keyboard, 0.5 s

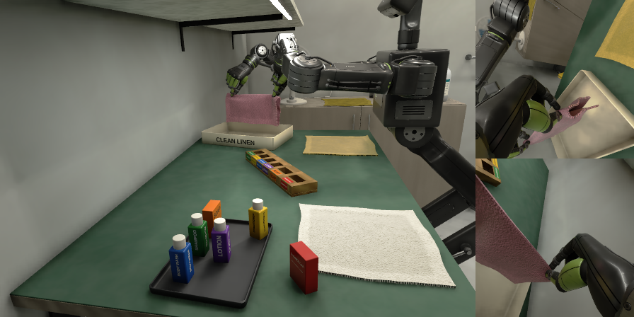R -31 179 1438, -44 89 11, -48 -14 -86, 0, tips 17 36 123, 17 51 124, 7 45 63, -10 43 56, -22 42 51. L 145 178 1332, -44 89 11, -48 -13 -87, 0, tips 13 -38 123, 17 -53 123, 6 -45 63, -10 -43 56, -22 -42 51. Base. Camera 382, -2 32 95, 100 5 0

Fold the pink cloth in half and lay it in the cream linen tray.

B 21 -30 2.3
